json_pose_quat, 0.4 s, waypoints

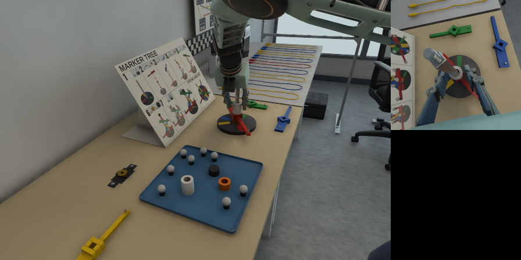R 599 -261 92, 14 -48 -87, -96 -29 0, 44. Base. Camera 188 477 491, 54 -66 -51, -79 -61 -5
{"arm": {"position": [0.599, -0.261, 0.092], "rotation": [0.155, 0.777, -0.574, 0.207], "gripper": 0.044}, "base": [0.000, 0.000, 0.000]}

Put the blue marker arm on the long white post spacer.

{"arm": {"position": [0.598, -0.257, 0.097], "rotation": [0.154, 0.777, -0.574, 0.207]}}
